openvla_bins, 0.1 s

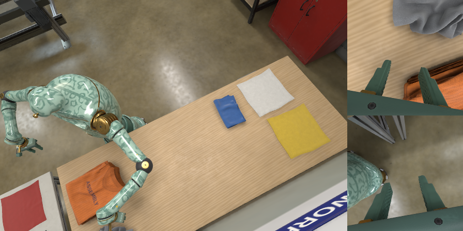R -983 248 1423, 15 50 85, -93 36 -5, 46. L -307 579 1116, 8 50 86, -99 -6 13, 48. Base. Camera 2189, -9 -36 -93

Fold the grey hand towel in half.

128 128 128 128 128 128 106 130 133 130 126 123 117 110 128 128 128
